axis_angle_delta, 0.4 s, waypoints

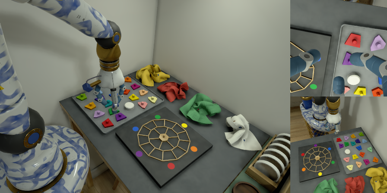R 345 -38 150, 0 0 -100, 60 80 0, 45, tips 0 -38 147, 23 13 147, -23 14 147. Base. Camera -47 -406 611, 67 40 -62, 55 -83 6

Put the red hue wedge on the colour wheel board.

position: 1.0 3.0 -3.6; rotation: 0.01 0.00 -1.00 11.8; gripper: 2.1; thumb: 0.0 2.0 0.0; index: -0.7 -0.4 0.0; middle: 0.7 -0.5 0.0
base: 0.0 0.0 0.0
